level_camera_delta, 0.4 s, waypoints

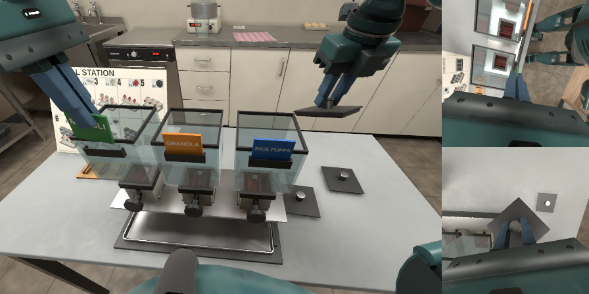R 224 188 357, -2 99 16, 98 0 18, 23. L -174 132 207, 19 98 -2, -8 0 -100, 3. Base. Camera 484, 0 67 74, 100 0 0

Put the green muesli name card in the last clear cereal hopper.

R500500500500500500495 L502515504500500502497
